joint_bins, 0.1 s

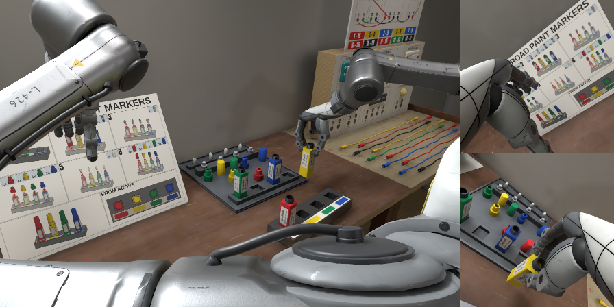R joints 45 81 -37 115 -116 68 -134, 571 -328 136, 1 0 -100, 100 3 1, 23, tips 15 31 134, 25 71 135, 7 71 135, -11 44 62. L joints 64 61 -39 123 61 -98 65, 634 227 275, 0 0 -100, -100 0 0, 104, tips 9 10 133, 25 -112 135, 7 -113 135, -11 -113 131. Torso joints 691. Base. Camera 41 371 530, 70 -56 -44, -61 -79 3

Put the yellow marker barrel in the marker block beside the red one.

128 131 130 141 129 132 137 20 128 128 128 128 128 128 128 128 128 128 128 128 128 128 128 128 128 128 128 255 128 128 128 128 128 128 128 128 128 128 128 128 128 128 128 128
